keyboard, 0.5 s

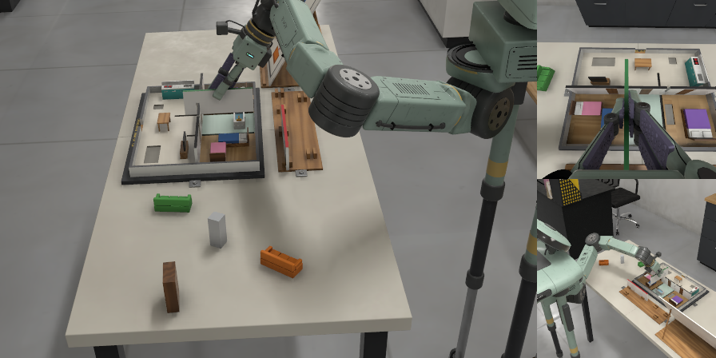R -129 709 1392, -58 82 -2, -4 0 100, 5. Camera 838, -2 56 83, 100 3 0

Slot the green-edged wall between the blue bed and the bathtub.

> d1 f12 x5
